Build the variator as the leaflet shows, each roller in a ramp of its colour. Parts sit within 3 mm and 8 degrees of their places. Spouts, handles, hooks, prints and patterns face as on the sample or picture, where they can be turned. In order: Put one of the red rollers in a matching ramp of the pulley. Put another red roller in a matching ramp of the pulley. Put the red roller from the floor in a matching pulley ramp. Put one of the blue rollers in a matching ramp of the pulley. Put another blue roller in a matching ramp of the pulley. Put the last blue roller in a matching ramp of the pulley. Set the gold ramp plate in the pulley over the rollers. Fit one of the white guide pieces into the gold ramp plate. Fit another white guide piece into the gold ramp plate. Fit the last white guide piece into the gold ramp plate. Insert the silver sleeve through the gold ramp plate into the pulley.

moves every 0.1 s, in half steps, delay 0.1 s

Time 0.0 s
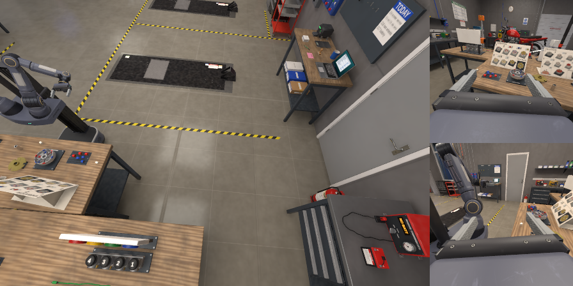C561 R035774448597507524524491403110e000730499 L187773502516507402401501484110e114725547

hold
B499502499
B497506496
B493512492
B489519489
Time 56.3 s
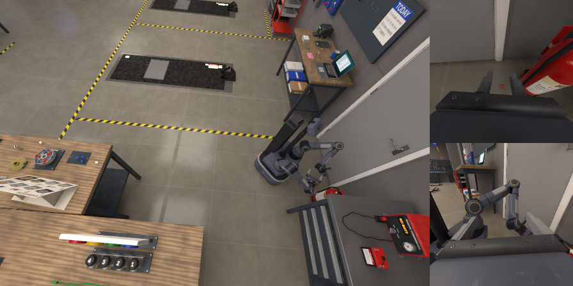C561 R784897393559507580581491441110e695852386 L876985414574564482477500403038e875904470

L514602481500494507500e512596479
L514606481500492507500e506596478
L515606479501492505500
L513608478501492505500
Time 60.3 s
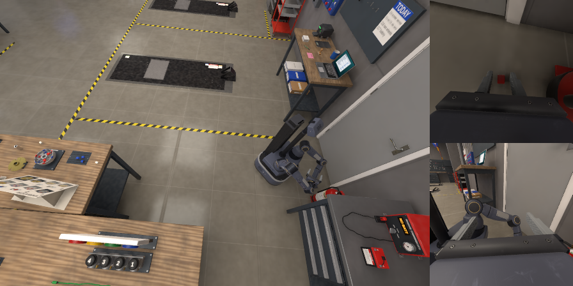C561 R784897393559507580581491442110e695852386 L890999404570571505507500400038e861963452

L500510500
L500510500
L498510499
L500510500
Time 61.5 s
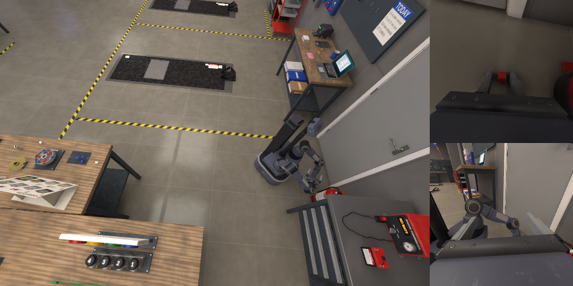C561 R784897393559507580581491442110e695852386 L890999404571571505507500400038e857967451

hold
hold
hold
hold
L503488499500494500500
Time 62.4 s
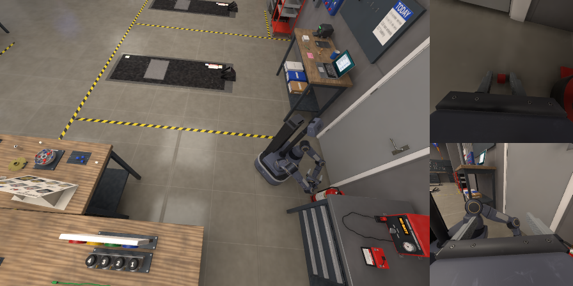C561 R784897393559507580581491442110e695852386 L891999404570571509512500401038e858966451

L500498500500500500474
hold
hold
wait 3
L500496500
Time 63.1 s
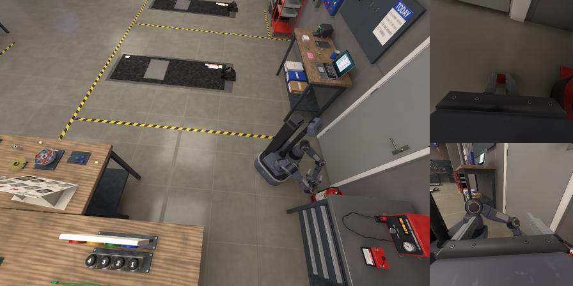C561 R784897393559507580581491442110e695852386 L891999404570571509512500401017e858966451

L500486500
L497470501
L491450499
L487432499
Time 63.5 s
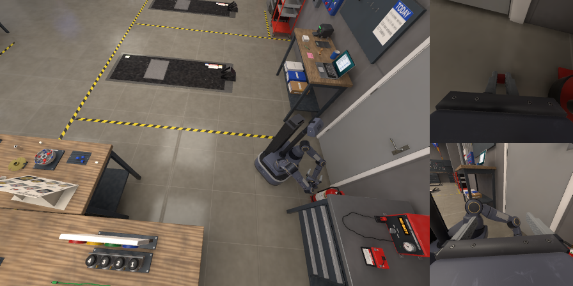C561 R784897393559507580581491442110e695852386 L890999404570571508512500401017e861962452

L485414505499504497500
L486404515499508497500
L486398519501510498500
L484400518501510498500
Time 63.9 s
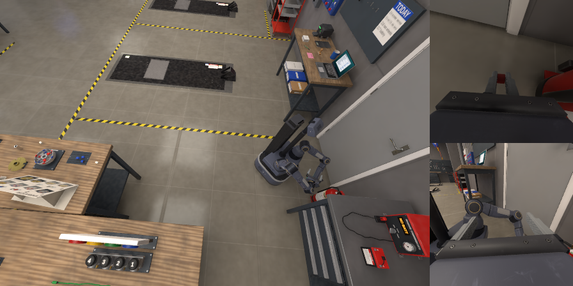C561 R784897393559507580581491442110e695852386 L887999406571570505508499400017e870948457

L484400518501510498500
L484398518499510497500
L485398517499510497500
L485400517501510498500
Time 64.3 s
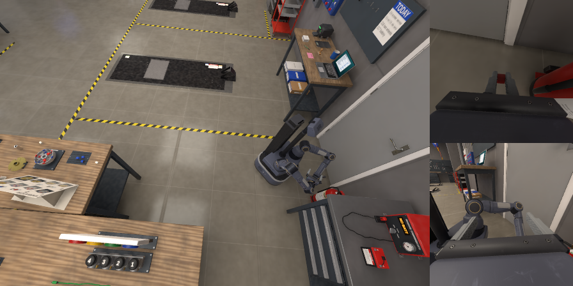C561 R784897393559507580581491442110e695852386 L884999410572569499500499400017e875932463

L485398517501510498500
L484398518501510498500
L484398518499510497500
L484400518499510497500
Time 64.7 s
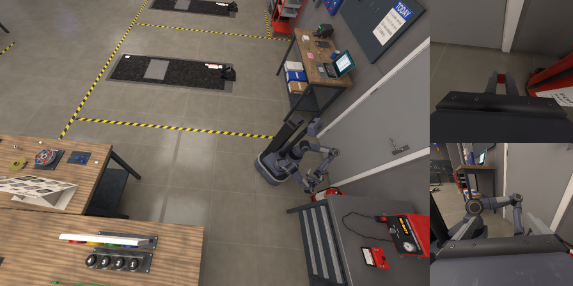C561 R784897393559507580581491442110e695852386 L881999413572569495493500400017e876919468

L484398518501510498500e493422538
L484400518501510498500
L484398518499510497500
L485400517499510497500
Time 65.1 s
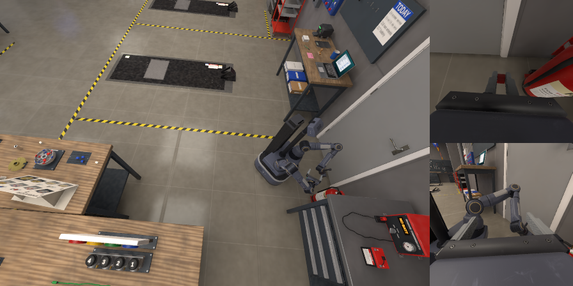C561 R784897393559507580581491442110e695852386 L877983417573568489486500401017e875902476

L485400517501510498500
L484398518501512498500e459412559
L482400517499510497500
L484400518499510497500
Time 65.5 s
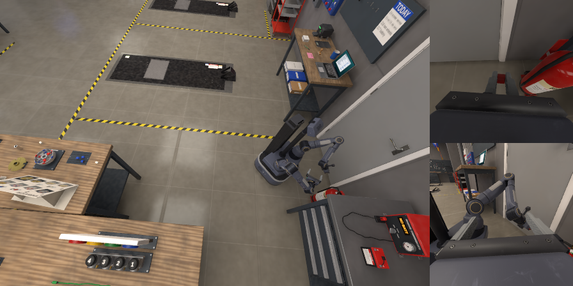C561 R784897393559507580581491442110e695852386 L873959421572567483477500403017e865878490

L484398518498510499500e421408572
L486400519498510499500e408414575
L486416515498508499500
L488428512501508498500
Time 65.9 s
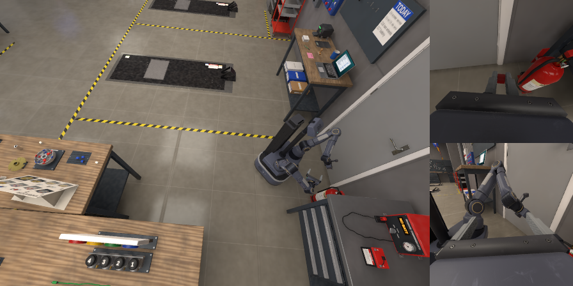C561 R784897393559507580581491442110e695852386 L871941424572566478471499404017e852864501

L489434510501508498500e425462550
L488432512501508498500e481508559
L487428513498508499500e529546564
L489420514498508499500e539556559
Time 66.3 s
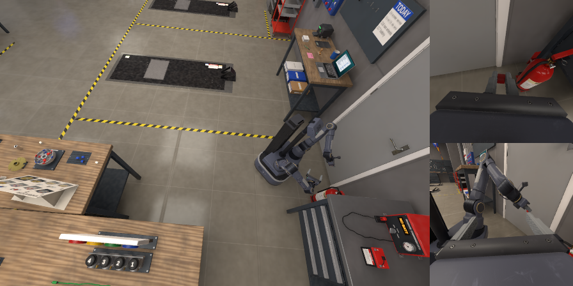C561 R783897393559507580581491442110e695852386 L868926426571565474465501406017e838857512

L488410516498508499500e531552549
L487412518499508497500e522542537
L491448511
L498482503
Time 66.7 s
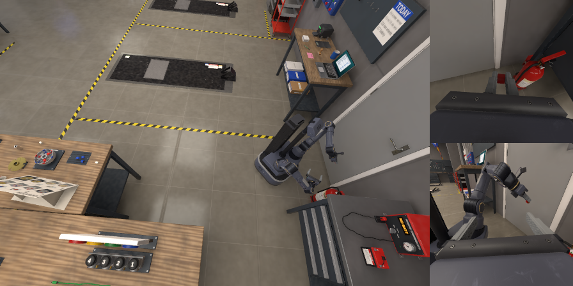C561 R784897393559507580581491442110e695852386 L865907430569565468458500409017e845868524

L500496500498500499500
hold
hold
R499498502
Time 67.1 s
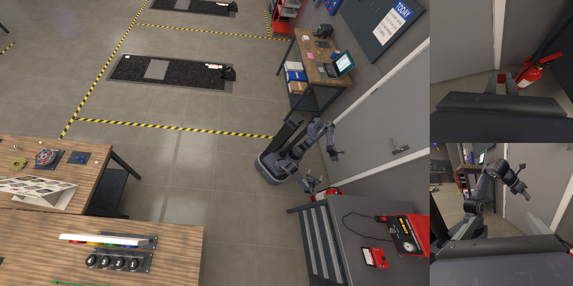C561 R784897393559507580581491442110e695852386 L865907430570564468458500409017e845868524

R499492502e500494500 L500492500e500492500
R499484502e500484500 L499482502e500484500
R497474501e500474500 L499472502e500472500
R499464502e500464500 L499464502e500464500
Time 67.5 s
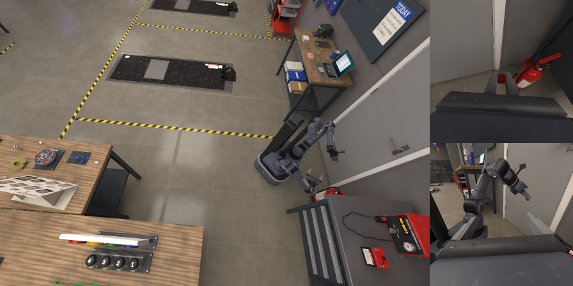C561 R784895393559507580581491442110e695851386 L865904430570564468458500409017e845867524

R500454500e500458500 L500456500e501458498
R500448500e500456504 L499448502e501456498
R497446501e499454506 L499444502e500456500
R499454502e499456502 L499454502e500458500
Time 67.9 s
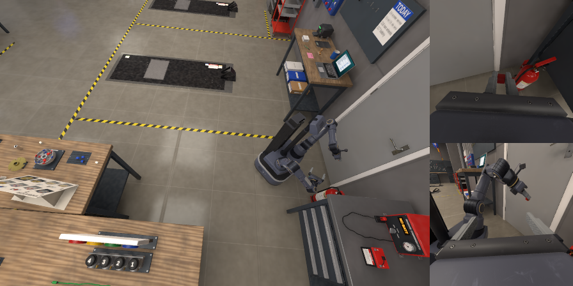C561 R784883393559507580581491442110e695840387 L865893430570564468459500409017e846856524

R499454502e500458500 L497456501e501456498
R499454502e500458500 L497454501e500456500
R497458501e500458500 L499456502e500456500
R499458502e501458498 L499458502e500456500
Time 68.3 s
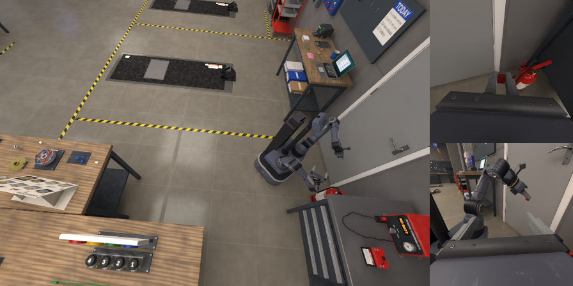C561 R784874393559507580581491442110e695831387 L865884430570564468459500409017e846847524

R499454502e500456500 L499456502e500456500
R499456502e500456500 L499456502e500456500
R497456501e500458500 L499456502e500456500
R499454502e500456500 L497454501e501456498
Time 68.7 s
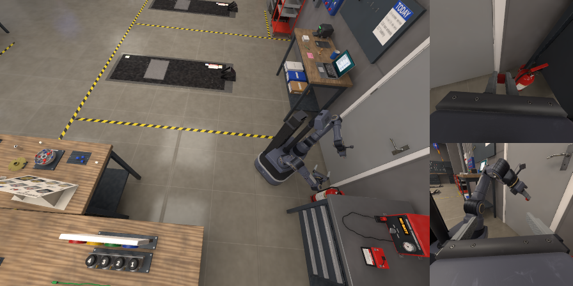C561 R784866393559507580581491442110e695824387 L865876430570564468458500409017e846840524

R499454502e500456500 L497452501e501456498
R499458502e501456498 L500456500e500456500
R499458502e501458498 L500458500e500456500
R499458502e501458498 L499458502e500456500
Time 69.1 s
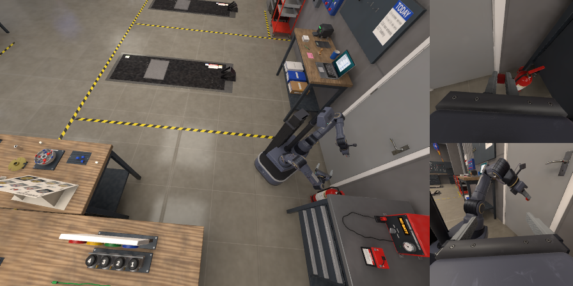C561 R784856393559507580581491442110e695812386 L865866430570564468458500409017e846829524

R497454501e500456500 L499452502e500456500
R497454501e500456500 L499452502e500456500
R500454500e500456500 L499456502e500456500
R499456502e500456500 L497456501e500456500
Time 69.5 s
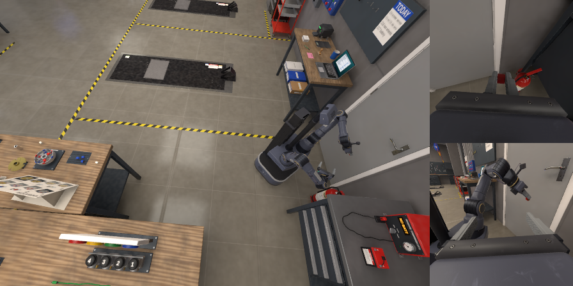C561 R784846393559507580581491442110e695803387 L865856430570564468458500409017e846819524

R499458502e500458500 L499456502e500456500
R497458501e500458500 L499458502e500456500
R499462502e502460497 L499464502e500456500
R499472502e501466494 L497472501e500462500
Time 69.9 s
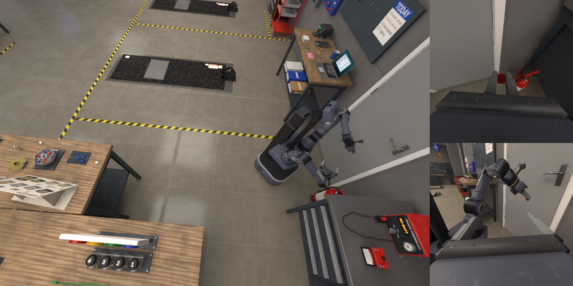C561 R784839393559507580581491442110e695796386 L865849430570564468459500409017e846813524

R499484502e500478496 L499482502e500476500
hold
L499496502
hold
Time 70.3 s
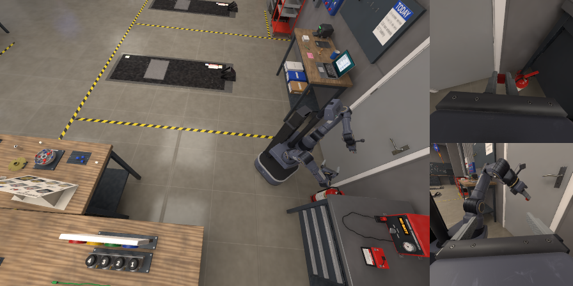C561 R784836393559507580581491442110e695791385 L865846430570564468459500409017e846807524

hold
hold
R497496501
R497492501 L497492501
R499484502e500486500 L497482501e500484500
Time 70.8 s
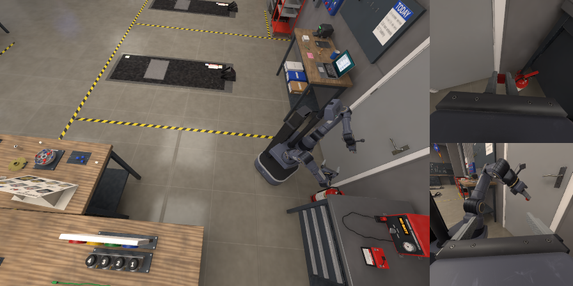C561 R784836393559507580581491442110e695791386 L865846430570564468459500409017e846807524

R499472502e500472500 L499472502e500472500
R499464502e501462498 L499464502e500462500
R499456502e500458500 L499458502e500458500
R499448502e498454503 L499448502e500454500
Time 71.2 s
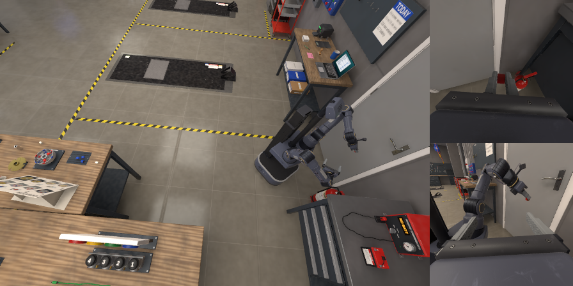C561 R784828393559507580581491442110e695784386 L865839430570564468458500409017e846800524

R497444501e499452506 L499442502e500456500
R497448501e500454504 L499448502e500456500
R499456502e500458500 L497456501e500458500
R499456502e500458500 L497456501e500456500
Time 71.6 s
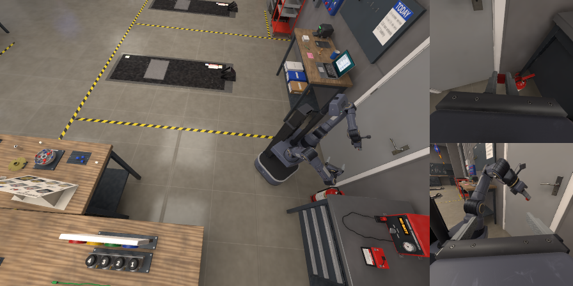C561 R784818393559507580581491442110e695774387 L865828430570564468458500409017e846791524

R499456502e500458500 L499456502e500458500
R499456502e500456500 L499456502e500456500
R499456502e500458500 L498456503e500456500
R497456501e500458500 L496454502e500458500
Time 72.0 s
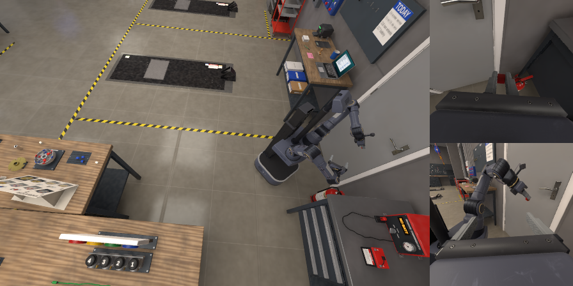C561 R784810393559507580581491442110e695768387 L865820430570564468458500409017e846784524

R496456502e500458500 L499456502e500458500
R498454503e500456500 L499454502e500456500
R499458502e501456498 L499456502e500456500
R499458502e501458498 L497458501e500458500
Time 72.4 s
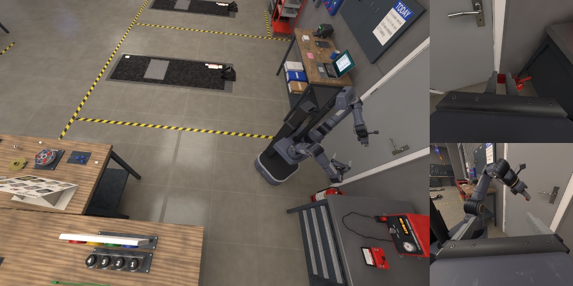C561 R784800393559507580581491442110e695758387 L865811430570564468459500409017e846775524

R499456502e500458500 L497456501e500458500
R497454501e499456502 L499454502e500456500
R497458501e500458500 L499456502e500458500
R499458502e500458500 L499458502e500458500
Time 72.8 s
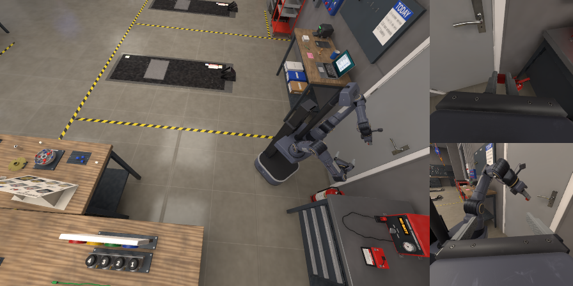C561 R784791393559507580581491442110e695747387 L865801430570564468458500409017e846764524

R498458503e500458500 L496458502e500458500
R498456503e500458500 L498456503e500458500
R497456501e500458500 L499456502e500456500
R497456501e500456500 L499456502e500456500
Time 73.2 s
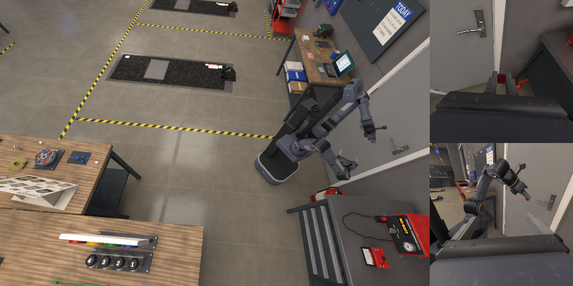C561 R784783393559507580581491442110e695741387 L865793430570564468459500409017e846757524

R499462502e499458497 L497460501e500456500
R498468503e501460494 L497466501e500456500
R499478502e501472494 L499478502e500468500
R497488501 L498488503e500486500
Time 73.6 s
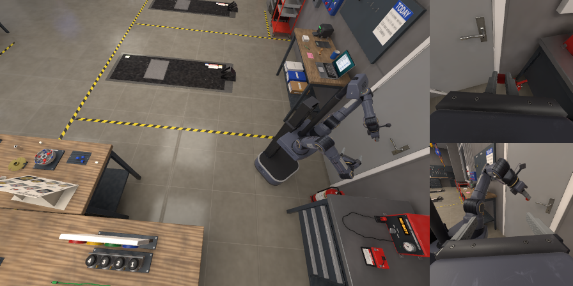C561 R784776393559507580581491442110e695732386 L865786430570564468459500409017e845748524

hold
hold
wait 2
B499499500
B498497499
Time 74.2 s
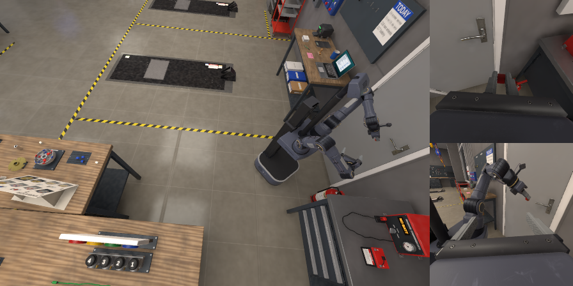C561 R784775393559507580581491442110e695730386 L865785430570564468459500409017e846746524

B496493497
L497498501 B494490496
B492486495
B490483494
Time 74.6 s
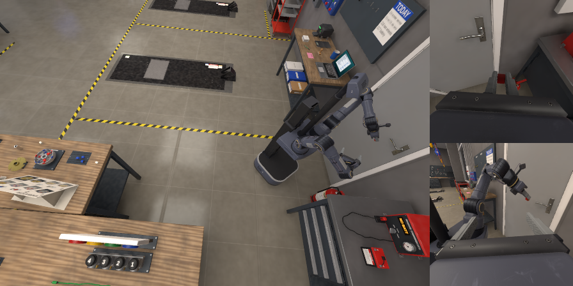C561 R781775392560507580580491441110e692730386 L862785429569564467458500409017e843746523

B487480493
B485477492
B484474491
B483472490
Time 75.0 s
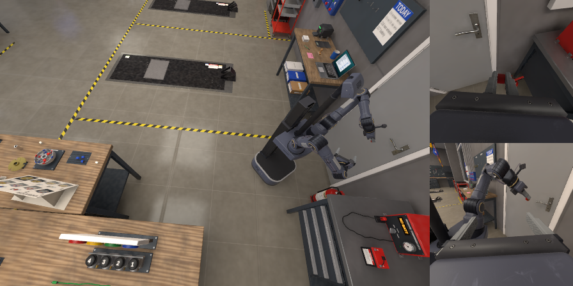C561 R767775391561507579579491439110e676730387 L850785426569564466456500410017e832746520

B480469488
B477465487
B476462486
B475460486
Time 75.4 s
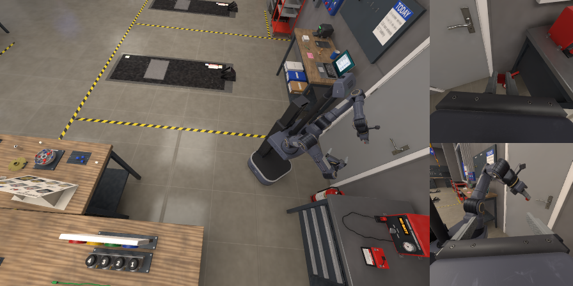C561 R751775390564507577577491437110e662730388 L835785422568564464453500412017e821746517

B473457484
B472456484
B471453483
B468450482
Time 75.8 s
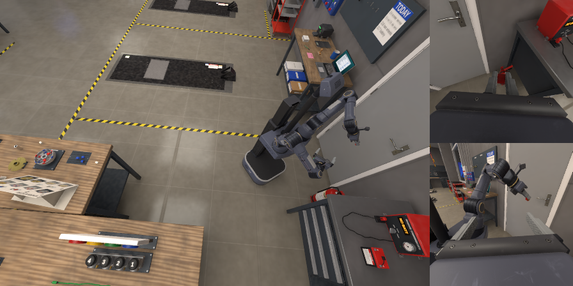C561 R727775388567507574574491433110e638730391 L811785417566564461449500414017e802746512

B466447481
B465446480
B464443479
B463442479
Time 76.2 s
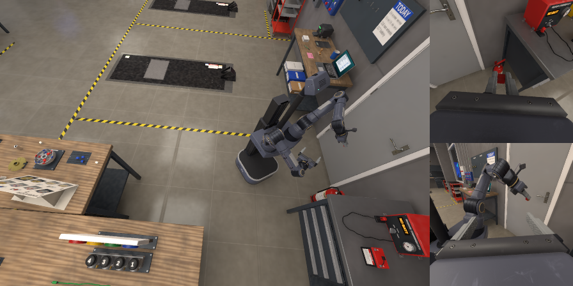C561 R693775389572507569570491429110e600730397 L779785412563564457444500417017e772746507

B463441479
B462440478
B460437477
B460438477
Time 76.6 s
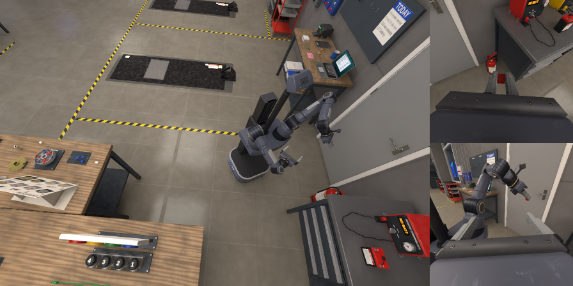C561 R658775391576507565565491425110e566730406 L746785408560564453439500421017e745746504

B459436476
B459436476
B458435476
B457434477
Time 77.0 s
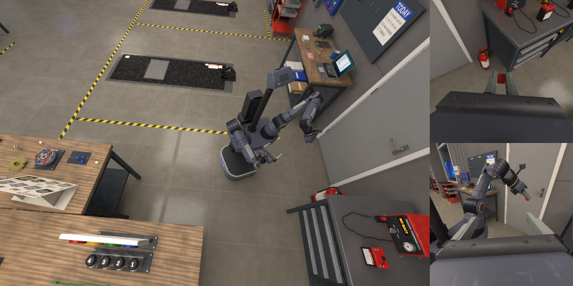C561 R625775395580507560560491421110e538730414 L714785407557564449434500425017e722746503

B457434476
B456432475
B457433475
B459435477
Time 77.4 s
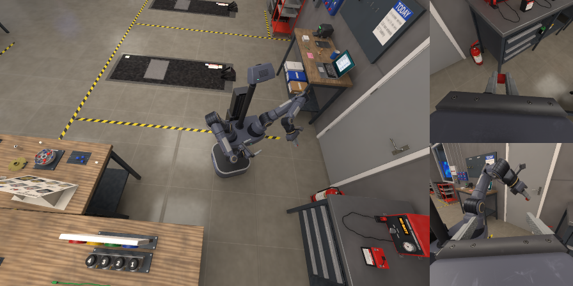C561 R582775404584507553554491416110e493730432 L671785409553564445428500430017e684746504

B457433476
B458435476
B457434475
B459436476
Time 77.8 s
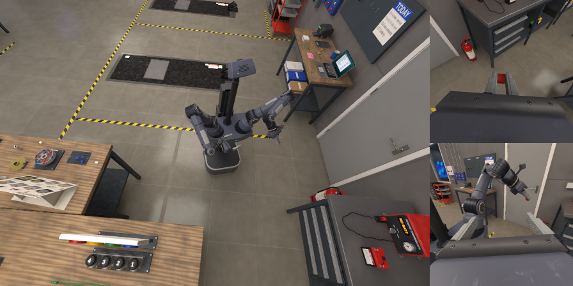C561 R545775415588507547548491413110e458730449 L634785413549564441423500436017e653746507

B460437477
B460438478
B461439478
B461439478
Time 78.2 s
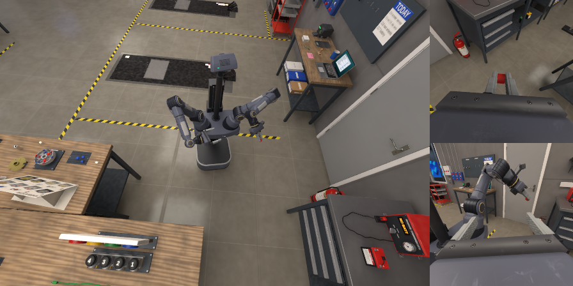C561 R510775427591507541542491410110e426730466 L600785420545564438419500441017e625746512

B462440478
B463443479
B465445480
B466447481
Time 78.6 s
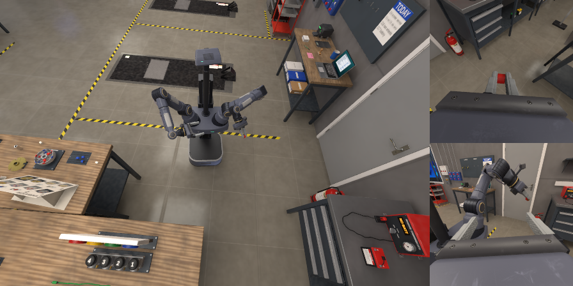C561 R482775439593507536537491407110e404730481 L571785427542564436416500445017e605746517

B467448481
B469451482
B470452482
B472455484
